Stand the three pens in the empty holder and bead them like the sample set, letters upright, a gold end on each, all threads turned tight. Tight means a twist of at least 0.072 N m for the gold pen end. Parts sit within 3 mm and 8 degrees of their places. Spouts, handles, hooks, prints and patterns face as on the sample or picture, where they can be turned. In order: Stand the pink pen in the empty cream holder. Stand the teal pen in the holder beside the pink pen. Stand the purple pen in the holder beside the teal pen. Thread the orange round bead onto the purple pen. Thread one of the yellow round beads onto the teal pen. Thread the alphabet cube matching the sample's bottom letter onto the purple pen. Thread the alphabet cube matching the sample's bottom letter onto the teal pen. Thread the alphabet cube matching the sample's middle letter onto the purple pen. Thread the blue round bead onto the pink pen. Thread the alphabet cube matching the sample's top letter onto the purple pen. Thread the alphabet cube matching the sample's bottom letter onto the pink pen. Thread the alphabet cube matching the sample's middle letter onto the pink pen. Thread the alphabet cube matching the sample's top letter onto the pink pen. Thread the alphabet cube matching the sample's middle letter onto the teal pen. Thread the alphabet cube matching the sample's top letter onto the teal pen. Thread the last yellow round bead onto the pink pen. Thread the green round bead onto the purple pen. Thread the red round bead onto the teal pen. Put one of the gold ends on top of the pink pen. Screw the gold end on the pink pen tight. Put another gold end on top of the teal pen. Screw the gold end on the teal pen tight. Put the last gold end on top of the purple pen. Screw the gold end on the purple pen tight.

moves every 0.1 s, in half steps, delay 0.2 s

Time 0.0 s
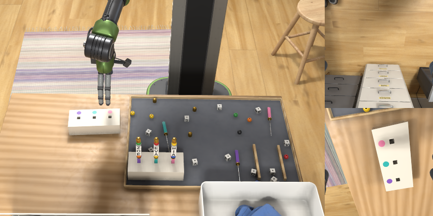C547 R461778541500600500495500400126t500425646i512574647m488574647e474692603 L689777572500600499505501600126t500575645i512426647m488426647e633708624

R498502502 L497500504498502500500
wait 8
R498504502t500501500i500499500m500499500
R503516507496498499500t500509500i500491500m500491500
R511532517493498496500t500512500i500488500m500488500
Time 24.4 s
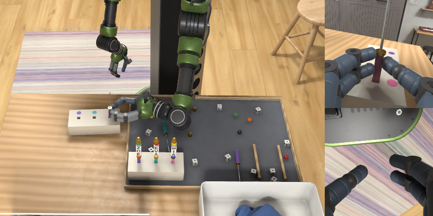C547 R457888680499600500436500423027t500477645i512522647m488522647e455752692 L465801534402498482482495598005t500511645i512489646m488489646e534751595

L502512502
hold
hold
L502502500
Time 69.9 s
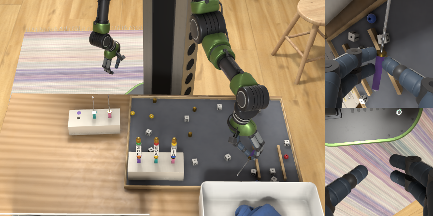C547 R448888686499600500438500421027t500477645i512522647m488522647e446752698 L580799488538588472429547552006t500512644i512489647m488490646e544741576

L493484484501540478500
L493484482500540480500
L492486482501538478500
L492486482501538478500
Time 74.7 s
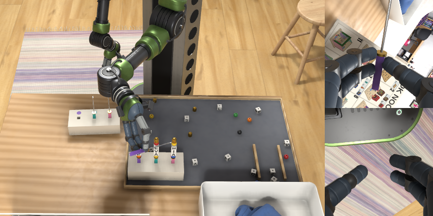C547 R448888686499600500438500421027t500477645i512522647m488522647e446752698 L492765466533557424546420460006t500512644i512489646m488490646e511746589

L411500533507524465500
L409500534507524465500
L408502538506524462500
L413504537505522464500
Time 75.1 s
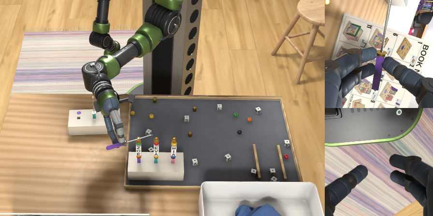C547 R448888686499600500438500421027t500477645i512522647m488522647e446752698 L475765471534552422520415452006t500512644i512489646m488490646e507745591

L441504529503514476500
hold
L495502505500502498500
L502502500
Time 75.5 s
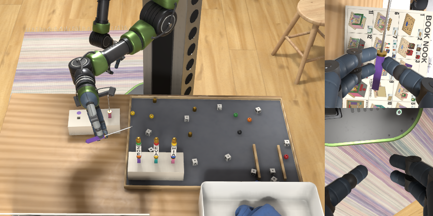C547 R448889686499600500438500421027t500477645i512522647m488522647e446752698 L461765477535548419497414448006t500512644i512489646m488490646e503745593

hold
hold
hold
L467504520503508486500
L435508537506516473500
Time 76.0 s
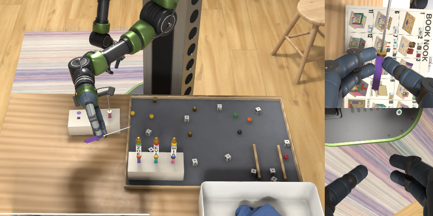C547 R448888686499600500438500421027t500477645i512522647m488522647e446752698 L461765477535548419497415448006t500512644i512489646m488490646e503745593

L414512551505522464500
L415516556504522462500
L422518559504522462500
L430522563502520460500
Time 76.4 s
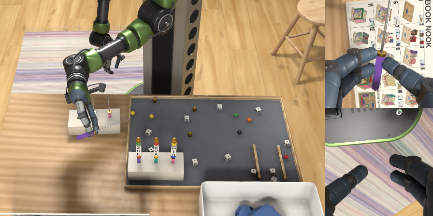C547 R448888686499600500438500421027t500477645i512522647m488522647e446752698 L452766483534545418482417447006t500512644i512489646m488490646e501744594

L440524563502520460500
L448526565502520460500
L456528564500518461500
L462530566498518461500
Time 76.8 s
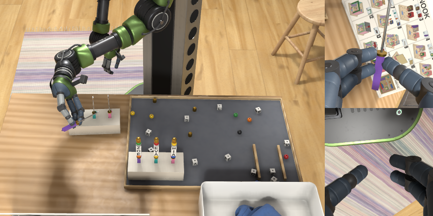C547 R448889686499600500438500421027t500477645i512522647m488522647e446752698 L439769494534538414455426450006t500512644i512489646m488490646e498744598

L470530565498518461500
L476532566498518459500
L484534566498516459500
L490536565496516458500
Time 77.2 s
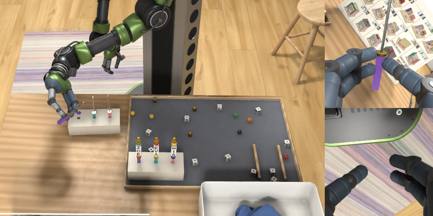C547 R448889686499600500438500421027t500477645i512522647m488522647e446752698 L431774505532528410432440457006t500512644i512489646m488490646e498746603

L499538563494516460500
L503538562494516460500
L510538561494514460500
L514538558492514460500
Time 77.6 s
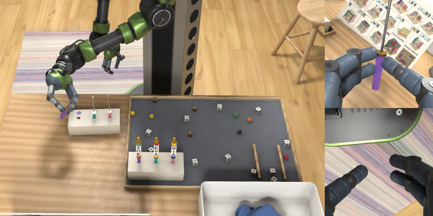C547 R448889686499600500438500421027t500477645i512522647m488522647e446752698 L429780517529518406415460466006t500512644i512489646m488490646e502748608

L519540555492514460500
L522538552491512463500
L522530541494510470500
L519522528496506479500
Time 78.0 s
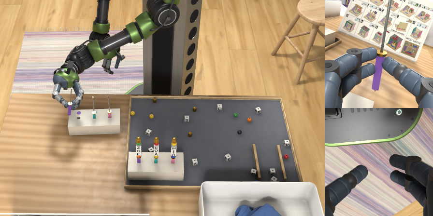C547 R448889686499600500438500421027t500477645i512522647m488522647e446752698 L431786528523506403405481476006t500512644i512489646m488490646e508750612

L511512515498504489500
hold
hold
hold
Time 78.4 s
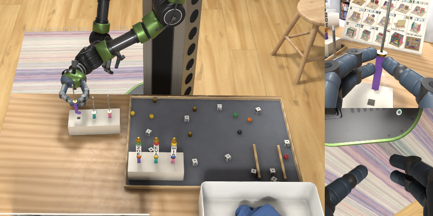C547 R448888686499600500438500421027t500477645i512522647m488522647e446752698 L434790534519500402402495481006t500512644i512489646m488490646e513751614

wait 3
L502502500
hold
hold
L502504500
L502508500500498500500
L502512502
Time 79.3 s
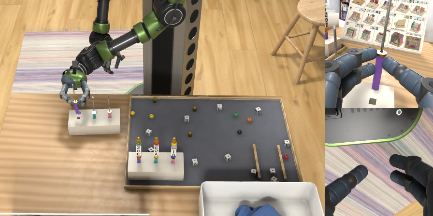C547 R448889686499600500438500421027t500477645i512522647m488522647e446752698 L434791534519500402402495481006t500512644i512489646m488490646e513751614

L502514502
L502516502500498500500
L502516502
L502516502500498500500
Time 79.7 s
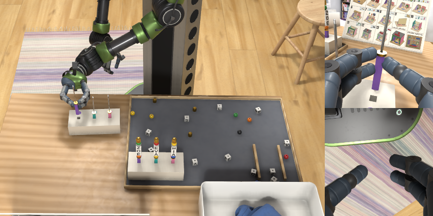C547 R448889686499600500438500421027t500477645i512522647m488522647e446752698 L434793534520500402402496480006t500512644i512489646m488490646e512751614

L502514502
L502514500500498502500
L502516500
L502516500
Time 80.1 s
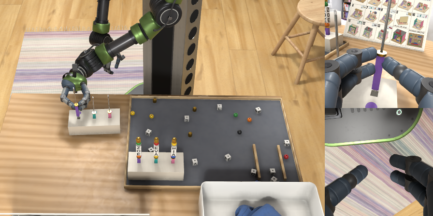C547 R448889686499600500438500421027t500477645i512522647m488522647e446752698 L434795534521500402402496479006t500512644i512489646m488490646e509750613

L502516500
L502514500
L502514500
L502516502
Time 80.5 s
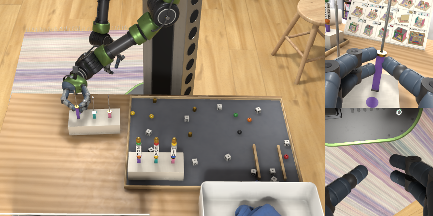C547 R448889686499600500438500421027t500477645i512522647m488522647e446752698 L434798534521500402402495479006t500512644i512489646m488490646e507750613

L500516502
L500516500
L500516500
L502516500
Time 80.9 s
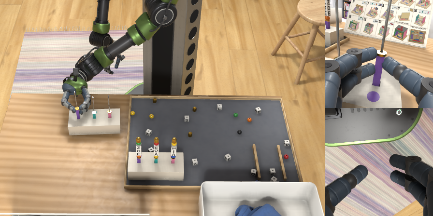C547 R448889686499600500438500421027t500477645i512522647m488522647e446752698 L434800534521500402402495479006t500512644i512489646m488490646e505749612

L502516500
L502512500
L502508500
hold
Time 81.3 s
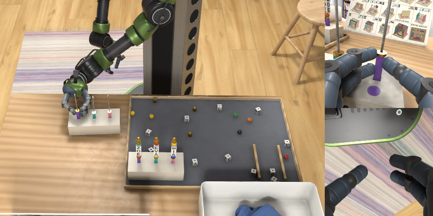C547 R448889686499600500438500421027t500477645i512522647m488522647e446752698 L434803534521500402402495479006t500512644i512489646m488490646e502748611

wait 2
L500502502t500495499i500506498m500505498
Lt500499500i500501500m500501500
Lt500501500i500498500m500498500
Lt500502499i500497500m500497500
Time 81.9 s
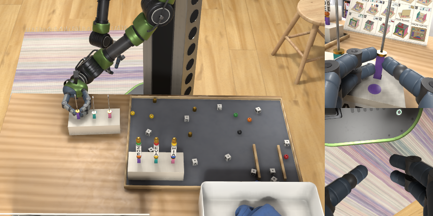C547 R448889686499600500438500421027t500477645i512522647m488522647e446752698 L434803534521500402402495479006t500513645i512489646m488490646e502748611

Lt500504499i500496499m500496499
L500502502t500505500i500494500m500494500
L498500512
L495496523
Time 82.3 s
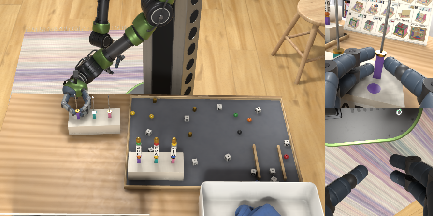C547 R448889686499600500438500421027t500477645i512522647m488522647e446752698 L434803534521500402402495479011t500515645i512487647m488487646e502748611

L495490536
L491478541
L492454529500498498500
L493428513
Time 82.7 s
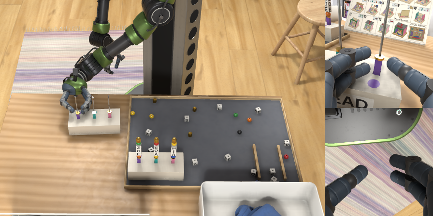C547 R448889686499600500438500421027t500477645i512522647m488522647e446752698 L433802538521500402402495479020t500519645i512482647m488482647e503748612

L496402501
L503386496500498500500
L514384491500496502500
L529392479503492507500
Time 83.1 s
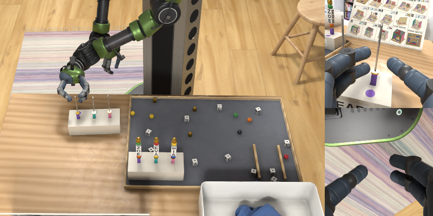C547 R448889686499600500438500421027t500477645i512522647m488522647e446752698 L431790541522501402403496478020t500519645i512482647m488482647e511750615

L556424459506484511500
L578458439511474515500
L593490427513468517500
L599504427515464517500
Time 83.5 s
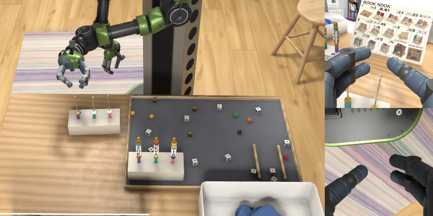C547 R448889686499600500438500421027t500477645i512522647m488522647e446752698 L436771537527504404404493473020t500519645i512482647m488482647e520752617

L602510431514464519500
L603512438514462519500
L603512446512464521500
L604512450512464521500
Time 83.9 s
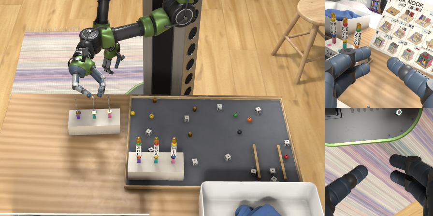C547 R448888686499600500438500421027t500477645i512522647m488522647e446752698 L454770524545516412413487453020t500519645i512482647m488482647e522752616

L607512457512464523500
L608514461512464523500
L607514467510464522500
L606514473510464522500
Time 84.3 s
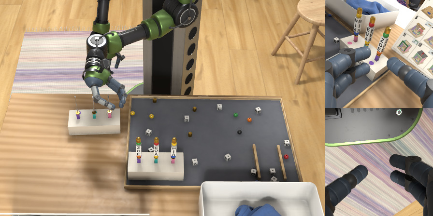C547 R448888686499600500438500421027t500477645i512522647m488522647e446752698 L473773514561530426428481433020t500519645i512482647m488482647e523752615

L605512477510464522500
L606512483510464522500
L605512487508464522500
L604512493507464524500
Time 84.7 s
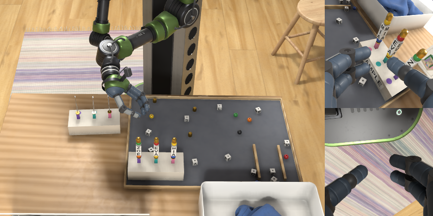C547 R448888686499600500438500421027t500477645i512522647m488522647e446752698 L493775509570544444448477417020t500519645i512482647m488482647e525752615

L601512497505464524500
L600512502505464526500
L597512506503464525500
L596510510503466525500
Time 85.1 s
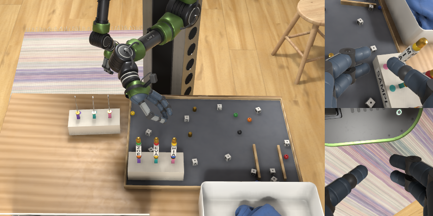C547 R448888686499600500438500421027t500477645i512522647m488522647e446752698 L511778507573557463472476407020t500519645i512482647m488482647e526752614

L593508513501466525500
L593508515501464525500
L590508521501464525500
L587508522501464525500
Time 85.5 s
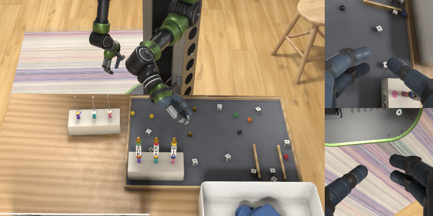C547 R448888686499600500438500421027t500477645i512522647m488522647e446752698 L529780508569570480497476403020t500519645i512482647m488482647e527752615

L584506526499466524500
L582504529497466524500
L579502533497466526500
L577502534497466526500
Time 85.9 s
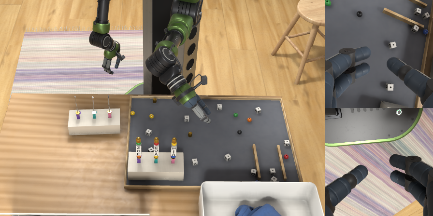C547 R448888686499600500438500421027t500477645i512522647m488522647e446752698 L545782512559580495523478405020t500519645i512482647m488482647e528752615

L574502536495466525500
L572502538495466525500
L569498541493466525500
L569496543493466525500
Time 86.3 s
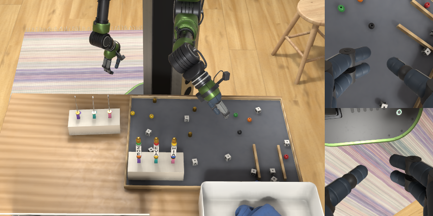C547 R448888686499600500438500421027t500477645i512522647m488522647e446752698 L559782518545589505546482413020t500519645i512482647m488482647e529752616

L566494545491466525500
L564492546491466525500
L560490547489466524500
L557490549489466522500
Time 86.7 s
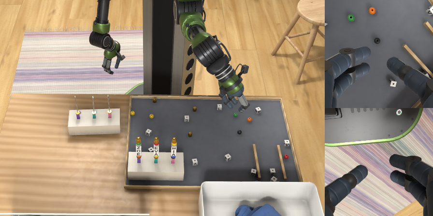C547 R448888686499600500438500421027t500477645i512522647m488522647e446752698 L571782525528596508566487426020t500519645i512482647m488482647e530752616

L557490551487466522500
L555498550487466522500
L548532543488472520500
L538570533491478514500
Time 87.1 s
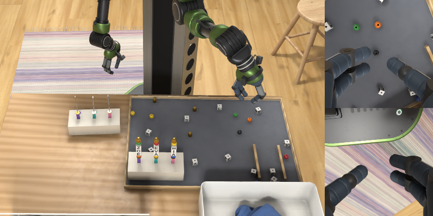C547 R448888686499600500438500421027t500477645i512522647m488522647e446752698 L581780534511599506582494443020t500519645i512482647m488482647e530752617

L522598521494486507500
L508606512
L497590505
L495566505
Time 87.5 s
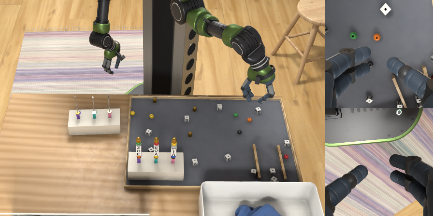C547 R448888686499600500438500421027t500477645i512522647m488522647e446752698 L589789540500600500590500456020t500519645i512482647m488482647e529752620

L497536504500502500500
hold
L500504502
hold
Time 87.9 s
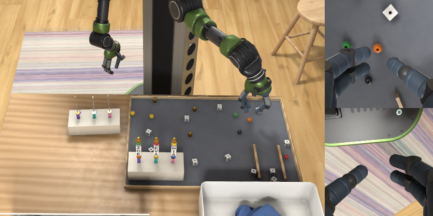C547 R448888686499600500438500421027t500477645i512522647m488522647e446752698 L588802541500600500590500456020t500519645i512482647m488482647e528752622

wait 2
L500514500
L500528498
L501544496498498500500
L501552496
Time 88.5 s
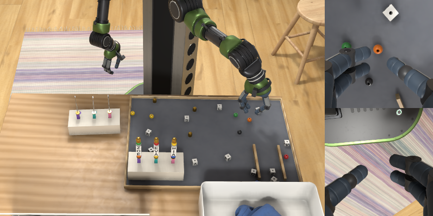C547 R448888686499600500438500421027t500477645i512522647m488522647e446752698 L588803541500600500590500456020t500519645i512482647m488482647e528752622

L498548500
L498538502500500500500
L500522502
hold
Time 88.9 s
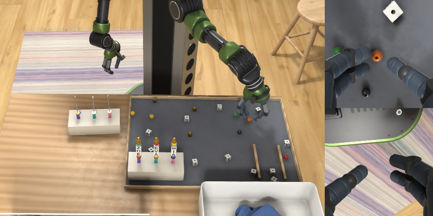C547 R448888686499600500438500421027t500477645i512522647m488522647e446752698 L588812540500600500590500457020t500519645i512482647m488482647e528752622

hold
Lt500497501i500505500m500504500
Lt500496501m500505500
Li500506500m500505500
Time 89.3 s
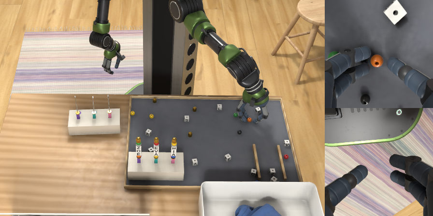C547 R448888686499600500438500421027t500477645i512522647m488522647e446752698 L588814540500600500590500457020t500519645i512482647m488482647e528752622

Lt500495500i500506500m500505500
Lt500494500i500506500m500505500
Lt500494500i500506500m500505500
Lt500499500i500503500m500505500
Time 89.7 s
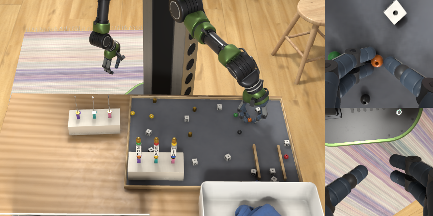C547 R448888686499600500438500421027t500477645i512522647m488522647e446752698 L588814540500600500590500457009t500514646i512488647m488488647e528752622

Lt500497498i500503498m500502499
Lt500493497i500505497m500504498
L500504500
hold
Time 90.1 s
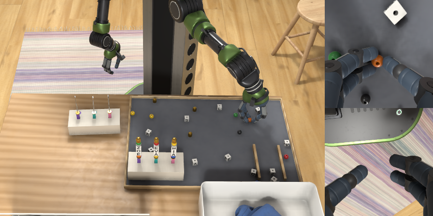C547 R448888686499600500438500421027t500477645i512522647m488522647e446752698 L588814540500600500590500457005t500513646i512490647m488490647e528752622

hold
Lm500504498
hold
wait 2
L500486502
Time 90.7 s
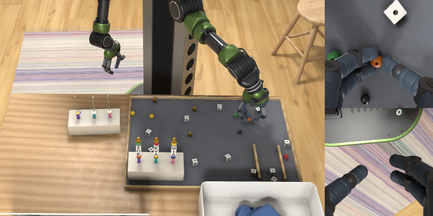C547 R448888686499600500438500421027t500477645i512522647m488522647e446752698 L588814540500600500590500457004t500511646i512490647m488490646e528752621

L500466502500502500500
L500432500500506500500
L500408500500512500500
L496388499500518500500
